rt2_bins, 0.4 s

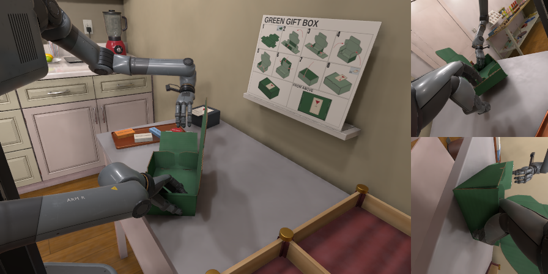R 505 -44 27, 69 -2 -72, -2 100 -4, 4, tips 17 34 124, 24 54 125, 6 54 124, -13 53 121. L 484 343 115, 3 -37 -93, 2 93 -37, 55, tips 17 -11 124, 27 -82 125, 6 -83 125, -16 -83 121. Base. Camera 559 -601 529, 2 89 -45, 100 0 4

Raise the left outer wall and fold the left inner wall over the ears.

0 128 128 128 128 128 128 255 128 128 128 128 127 128 128 129 129 128 128 128 139 129 99 128 121 128 110 128 128 128 128 128 128 128 128 128 128 128 128 128 128 128
